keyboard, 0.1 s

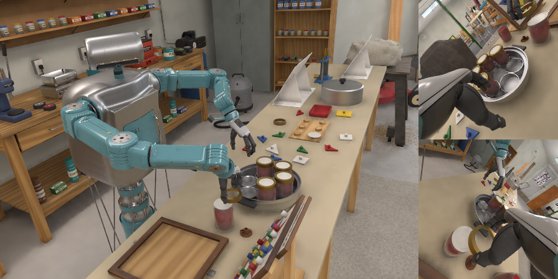R 19 665 937, 0 100 0, 49 0 87, 66, tips 15 6 124, 24 86 125, 6 87 125. L 84 687 1279, -1 100 0, -72 0 70, 77, tips 15 -1 124, 24 -92 126, 7 -93 125. Base. Camera 818, -4 44 90, 100 8 0

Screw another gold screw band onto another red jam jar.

R> a7 f6 w4 x15 L> x1
